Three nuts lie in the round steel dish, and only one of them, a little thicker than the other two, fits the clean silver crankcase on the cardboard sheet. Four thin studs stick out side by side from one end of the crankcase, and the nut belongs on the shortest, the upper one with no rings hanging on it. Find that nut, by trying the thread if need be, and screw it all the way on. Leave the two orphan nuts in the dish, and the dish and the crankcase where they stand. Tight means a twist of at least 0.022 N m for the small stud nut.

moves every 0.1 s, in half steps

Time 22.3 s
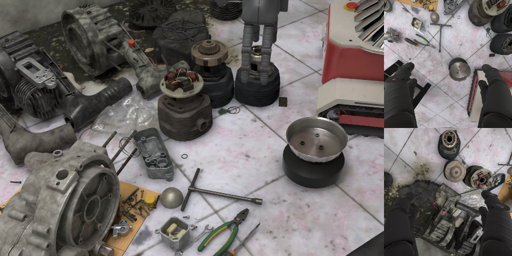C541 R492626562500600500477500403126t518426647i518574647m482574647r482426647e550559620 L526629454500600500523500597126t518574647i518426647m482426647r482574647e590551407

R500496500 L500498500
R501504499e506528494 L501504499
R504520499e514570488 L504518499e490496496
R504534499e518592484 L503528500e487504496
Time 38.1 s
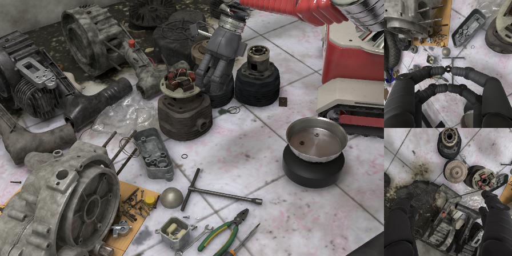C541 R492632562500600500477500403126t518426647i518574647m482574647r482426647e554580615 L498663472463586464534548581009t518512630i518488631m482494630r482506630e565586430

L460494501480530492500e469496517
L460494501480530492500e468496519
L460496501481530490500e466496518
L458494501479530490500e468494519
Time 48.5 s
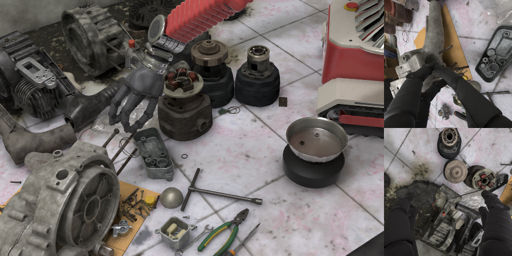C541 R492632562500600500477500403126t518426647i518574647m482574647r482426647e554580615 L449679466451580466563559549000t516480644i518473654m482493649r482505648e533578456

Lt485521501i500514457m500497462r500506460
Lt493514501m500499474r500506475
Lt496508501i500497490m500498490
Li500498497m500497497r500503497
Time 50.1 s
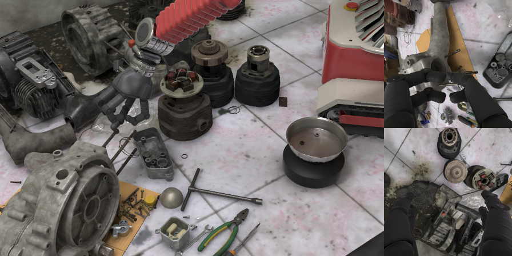C541 R492632562500600500477500403126t518426647i518574647m482574647r482426647e554580615 L442679464451580467563559550000t500497645i518488609m482489608r482511608e531579462

L490510504
L494514503t501504502
L500518500t500505503
L506516497t499506503
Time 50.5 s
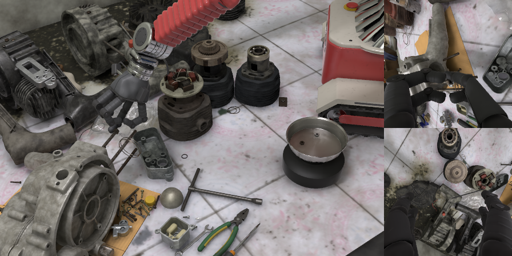C541 R492632562500600500477500403126t518426647i518574647m482574647r482426647e554580615 L440683465450580467563559550000t501498647i518488609m482489608r482511608e531582469

L513514493
L515508490t499504501
L518500490t499501500
L517492491t499500499
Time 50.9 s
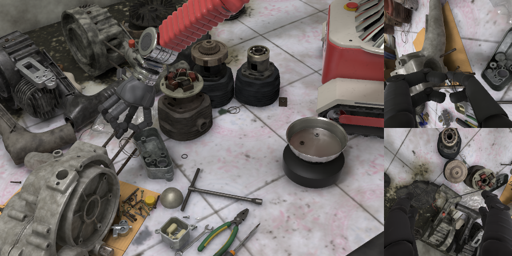C541 R492632562500600500477500403126t518426647i518574647m482574647r482426647e554580615 L443685463450580467563560550000t500503648i518488609m482489608r482511608e532583467

L514488494t499498499
L511484497t500497498
L507480496
L501478499t500496498
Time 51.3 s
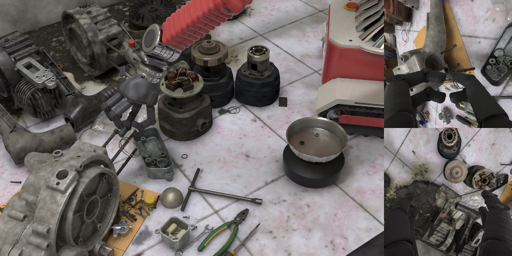C541 R492632562500600500477500403126t518426647i518574647m482574647r482426647e554580615 L445682462450580467563560550000t500503647i518488609m482489608r482511608e533581461

L496478501
L490480507t501495499
L485484507t500498500
L482492510
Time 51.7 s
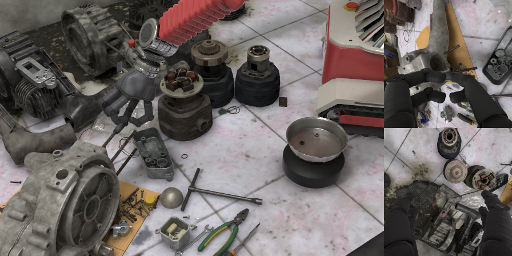C541 R492631562500600500477500403126t518426647i518574647m482574647r482426647e554580615 L444679462451580466563559550000t499500647i518488609m482489608r482511608e532579459

L479498513t501499499
L486510509t501500500
L490512504t501501500
L494514503
